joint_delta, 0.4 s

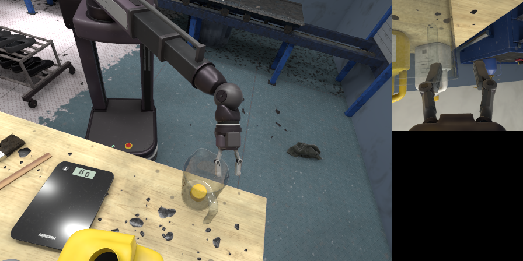R joints -30 151 134 -29 -50 41, 854 389 137, 74 1 -67, -1 100 0, 40. Torso joints 668. Camera 1121 190 629, -63 20 -75, 14 98 15

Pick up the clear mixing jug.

R500500500501500500460
